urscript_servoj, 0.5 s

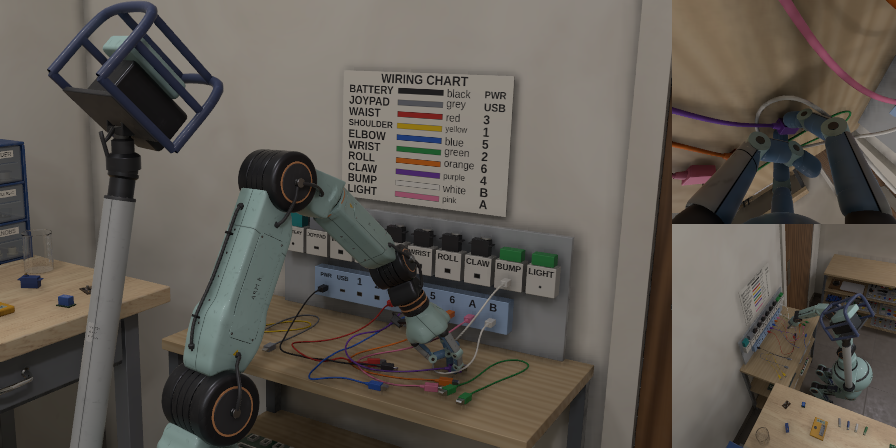R joints 14 6 112 -34 27 63, 498 -194 12, 34 -39 -86, 57 -64 52, 19, tips 0 29 102, 12 1 143, -12 2 144. Torso joints 48. Base. Camera -942 -800 652, 83 51 -22, 53 -85 1
servoj([0.2446, 0.1015, 1.9602, -0.5888, 0.4656, 1.1048])
rq_move(222)
set_thumb([0.000, 0.029, 0.102])
set_index([0.012, 0.001, 0.143])
set_middle([-0.012, 0.002, 0.144])
set_torso([0.048])
set_base([0.000, 0.000, 0.0000])

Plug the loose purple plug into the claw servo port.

servoj([0.2440, 0.0830, 1.9601, -0.5690, 0.4816, 1.0832])
rq_move(248)
set_index([-0.007, 0.001, 0.133])
set_middle([0.008, 0.000, 0.133])
set_base([0.000, 0.000, 0.0001])
